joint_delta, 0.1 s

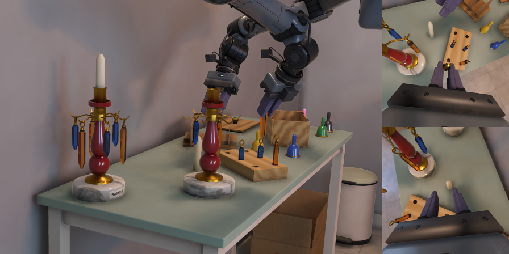R joints 60 49 -84 98 -46 -2 -126, 492 -131 176, 15 54 -83, 97 -26 0, 36. L joints 83 14 -118 129 -53 -57 -29, 313 -29 212, 44 -37 -82, -64 -77 0, 15. Torso joints 626. Base. Camera 21 1584 518, 29 -93 -22, -95 -31 4

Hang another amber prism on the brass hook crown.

R500500500500500500500500 L543633431572686524265496 B500500500
